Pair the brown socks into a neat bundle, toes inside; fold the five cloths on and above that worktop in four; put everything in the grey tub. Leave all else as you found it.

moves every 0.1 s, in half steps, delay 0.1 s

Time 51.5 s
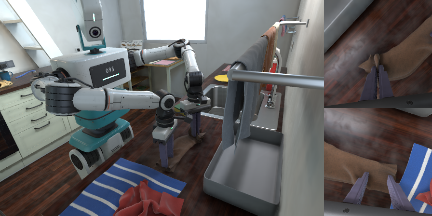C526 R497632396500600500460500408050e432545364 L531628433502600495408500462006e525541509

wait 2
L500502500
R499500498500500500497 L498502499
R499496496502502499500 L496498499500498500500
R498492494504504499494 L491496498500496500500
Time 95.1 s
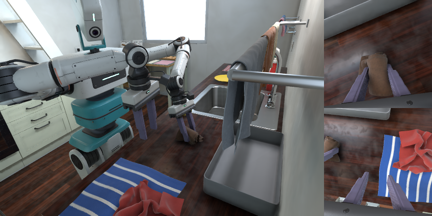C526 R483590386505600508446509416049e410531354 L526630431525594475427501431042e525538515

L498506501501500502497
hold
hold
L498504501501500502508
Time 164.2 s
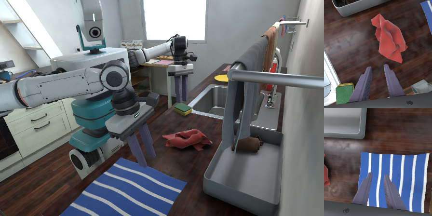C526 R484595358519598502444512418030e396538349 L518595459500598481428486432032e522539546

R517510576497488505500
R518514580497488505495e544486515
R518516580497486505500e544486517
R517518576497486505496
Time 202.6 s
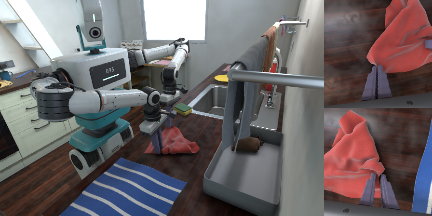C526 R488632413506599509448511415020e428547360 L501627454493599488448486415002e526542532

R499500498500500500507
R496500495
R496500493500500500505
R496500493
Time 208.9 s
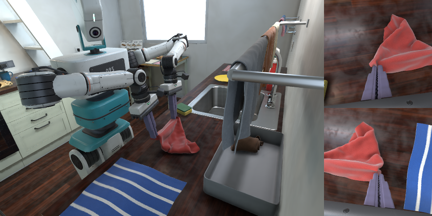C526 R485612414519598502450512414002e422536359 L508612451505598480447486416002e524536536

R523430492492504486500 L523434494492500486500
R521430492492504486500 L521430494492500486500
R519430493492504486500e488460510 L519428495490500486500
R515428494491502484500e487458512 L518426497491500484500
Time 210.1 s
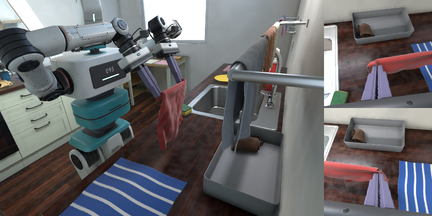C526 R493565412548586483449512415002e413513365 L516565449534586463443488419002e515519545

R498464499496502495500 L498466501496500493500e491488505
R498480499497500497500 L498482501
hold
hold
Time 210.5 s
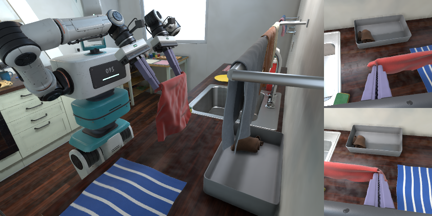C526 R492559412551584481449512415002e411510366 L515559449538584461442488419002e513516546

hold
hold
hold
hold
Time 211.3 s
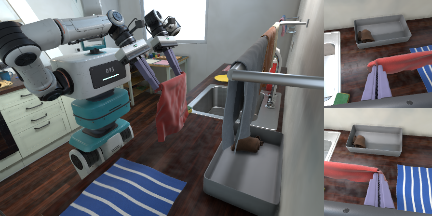C526 R492559412551584481449512415002e411510366 L515559449538584461442488419002e513516546

hold
hold
hold
hold
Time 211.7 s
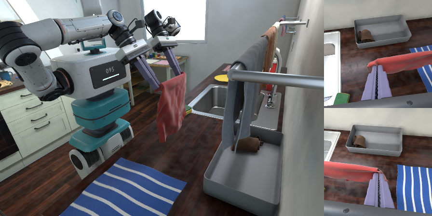C526 R492559412551584481449512415002e411510366 L515559449538584461442488419002e513516546

hold
hold
hold
hold
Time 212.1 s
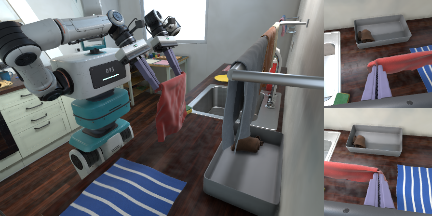C526 R492559412551584481449512415002e411510367 L515559449538584461442488419002e513516546

hold
hold
hold
hold
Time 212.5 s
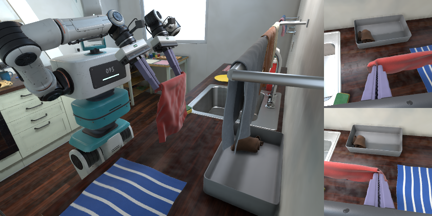C526 R492559412551584481449512415002e411510367 L515559449538584461442488419002e513516546

hold
hold
hold
hold
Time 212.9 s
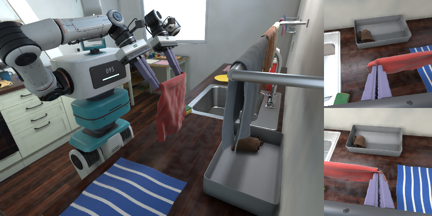C526 R492559412551584481449512415002e411510366 L515559449538584461442488419002e513516546

hold
hold
hold
hold
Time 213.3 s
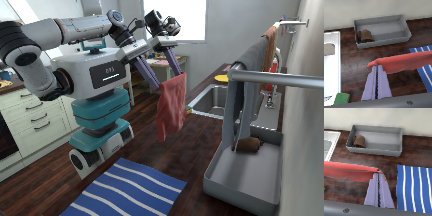C526 R492559412551584481449512415002e411510366 L515559449538584461442488419002e513516546

hold
hold
hold
hold
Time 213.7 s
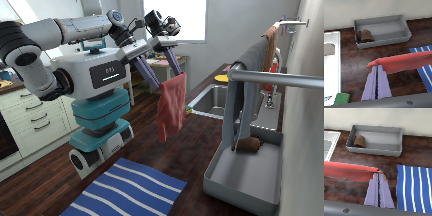C526 R492559412551584481449512415002e411510366 L515559449538584461442488419002e513516546

hold
hold
hold
hold
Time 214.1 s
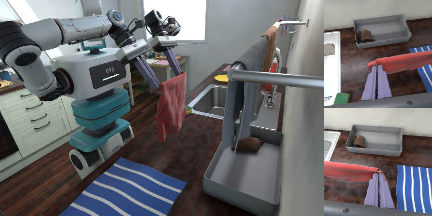C526 R492559412551584481449512415002e411510366 L515559449538584461442488419002e513516546

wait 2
R495506514 L498506515
R493512529 L494512531
R493518541502500501500 L493518543501500502500
R492524546 L493524550
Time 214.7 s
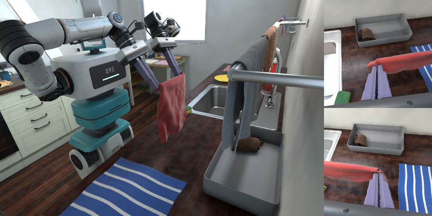C526 R491561416551584481449512415002e412509368 L514561454538584461442488419002e513518549

R494532545502500501500e522490521 L494530547503500503500
R497536540502500501500 L497536542
R498540530502500501500 L500540531
R501544518503500503500 L501542520503500503500
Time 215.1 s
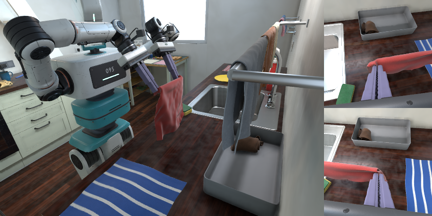C526 R490568426550585483449513415002e418508372 L513568463536585461442488419002e512524558

R505546505503500503500 L506546507504500505500
R511550495503500503500 L512550497504500505500
R516550489504500505500 L518550491504500505500e507510494
R522548483504500505500 L523546487503500503500e508508490
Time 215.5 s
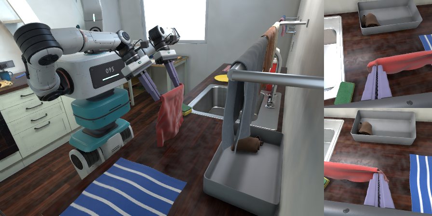C526 R492578427548586485449514415002e422512372 L515579464533587463443487419002e513529561

R528544480504500505500 L529542484503500503500
R531542477504500505500 L532540481503500503500
R535540476503502503500 L535538478503498503500
R535538476503502503500 L537536477503498503500
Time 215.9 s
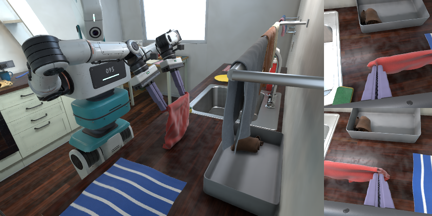C526 R498588423545589488449514415002e426518370 L521588460530589465443487419002e515532558

R537536475504500505500 L539536477504500505500
R537536475504500505500 L539536477504500505500
R536536473504500505500e512522497 L537534477503500503500
R534536474504500505500 L535534478504500505500
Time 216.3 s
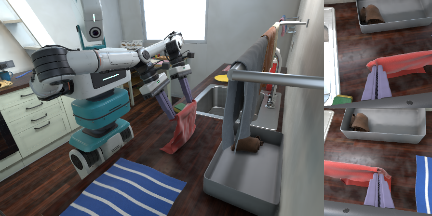C526 R506596418541591490448514416002e429525369 L529596455526591468444487418002e519534552

R535536476504502505500 L537536477504500505500
R535536476505502505500 L538534479504500505500
R533532476505500505500 L536530480504500505500e510504475
R529528477504500505500 L532526481504500505500e509504473
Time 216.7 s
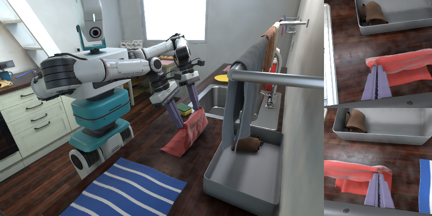C526 R514603413537593493447515417002e432530369 L537604451522593470444487418002e522537547

R524522481501500504500 L525522485503500503500e508506475
R519518486501500504500 L520516488e505504482
R510510491 L511506495500500500500
R503502495500502500500
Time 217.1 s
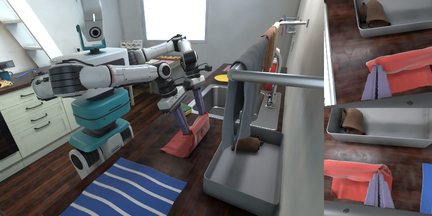C526 R519608410534594495447515417002e435534369 L542608448519594472445487418002e523538542

R499500496 L502500499
hold
hold
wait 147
R492506502503500503500 L495504504504500505500
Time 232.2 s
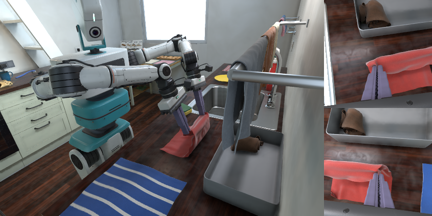C526 R519608410534594495447515417002e435535369 L542609448519594472445487418002e523538541

R485510506507500509500 L488510508507500509500
R477516508508498514500 L482516509510500512500
R476522511509498516500 L478520510511500516500
R474526511509500516500 L478526512511498516500
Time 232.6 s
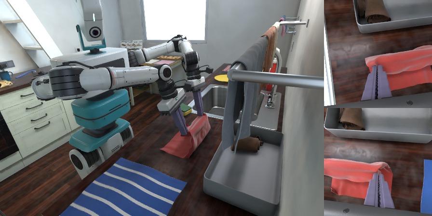C526 R516610411529596499447515417002e436536369 L539611449513596476445487417002e524539540

R475530513509500516500 L479532514512498513500
R477532513506500515500 L479534514511500511500
R478534512506500513500 L479534514511500509500
R480532512504500513500 L479536514511500509500
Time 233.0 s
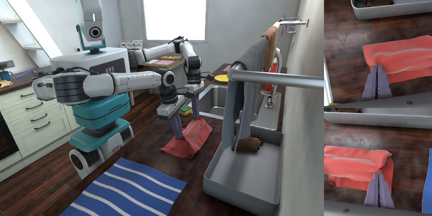C526 R510617414517598505445514418002e437540369 L534617452503599484447488416002e525541537

R480530512503500512500 L481536514510500508500
R482526511501502510500 L483538513510500506500
R482524511498502509500 L482536511507500502500e502504491
R480524512498500507500 L481532514506500500500
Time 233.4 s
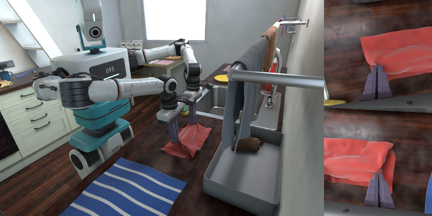C526 R506623417509599508444511418002e439544370 L530625454497600491448491415002e526544534

R477524513497500505500 L479524514506500498500
R478524512497500503500 L479518514506500498500
R482522511497500503500 L481512514504500499500
R486520508 L486510510504500499500
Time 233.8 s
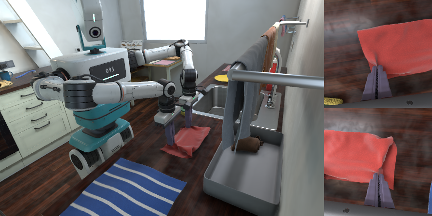C526 R502629420505600506444508418002e440546371 L525631457497600495448495415002e526544533

R491516505499500502500 L491506507
R494510502
R498504501498500501500
hold
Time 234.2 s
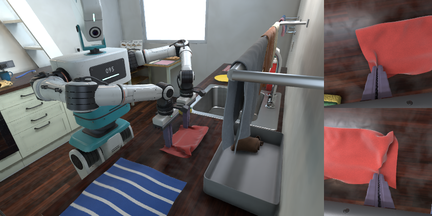C526 R499632421503600505444506418002e441547372 L523632458498600497448496415002e526544533

hold
R500500500498502501511 L500504500501500498511
R500500500497502503518 L501504502503500497518
R499500498 L501502502504500499500
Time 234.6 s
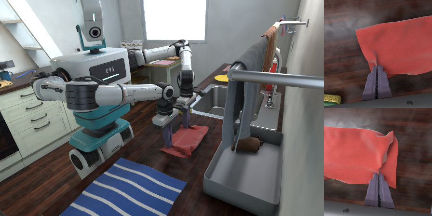C526 R499632421503600504443505418002e441547372 L523632458499600497448497415002e526544533

R499500496498500501525 L503502503502500499525
R496500495 L504502505
R496500495500500500505 L504502507500500500505
R496500493 L506502507
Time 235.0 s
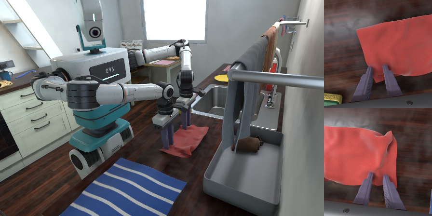C526 R499632421502600502443503418027e441547372 L523632459499600498448498415027e526544532

R496500493 L506502507
R496500493 L507502509
R496502493 L504502507
R496502495 L504502505
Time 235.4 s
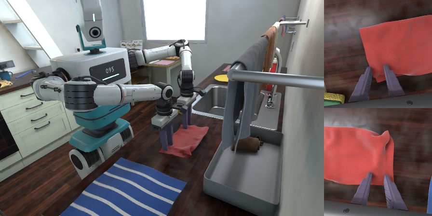C526 R498632419502600503443503418032e440547371 L524632461499600498448498415032e526544534

R497498497 L504500505
R497486497 L503490503
R501474498e496480499 L500478500
R505470496499498496500 L499460498499500498500
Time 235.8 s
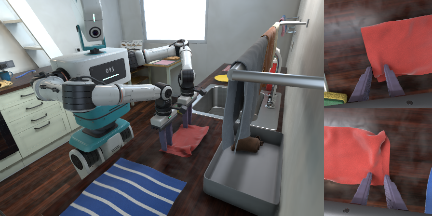C526 R497631418502600503443503418032e439546370 L525632462499600498448498415032e526544535

R509474495496498493504 L502448499496500495500
R512482492493498489500 L503444503495500489500
R518488489489498484506 L503444510494500485500
R520494484489498482500 L501444512492500486500e485472537
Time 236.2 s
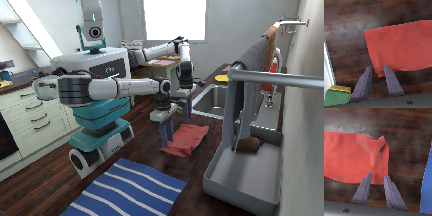C526 R499625417507600500444504417032e438541370 L525621462504600496448499415032e524540539

R524496481489496482505 L501446518492500486500
R527496478487496483500 L501446525492500486500
R529496477487496483500 L499448527492500486500
R524498483490498486500 L498462523495500489500
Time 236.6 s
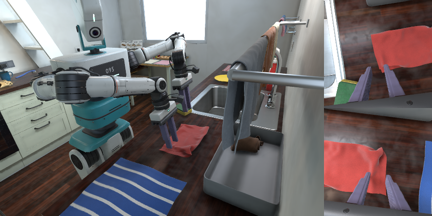C526 R505624413521597491447504415041e437539370 L526609466516598490448499415032e521535548

R517500487495498491500 L498474517498500492500
R509500493 L500486508499500496500
R501500498499500498500
hold
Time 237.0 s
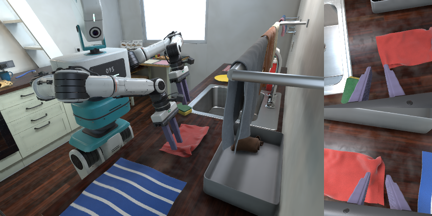C526 R508624410528595487449504414041e437539369 L525602470522597487448500415032e518534554

hold
R504506505500500500503
R506512513500500500505
R507514517
